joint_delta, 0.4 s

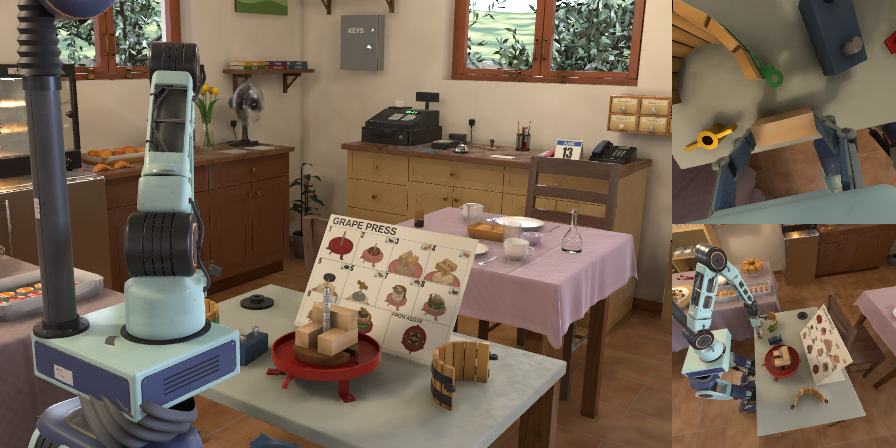R joints -40 34 4 132 -8 15 51, 277 242 33, 0 0 -100, 1 -100 0, 93. Torso joints 328. Base. Camera -727 -914 674, 78 58 -23, 60 -80 1

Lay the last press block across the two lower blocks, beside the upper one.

R576421523529504550444487 B500500500
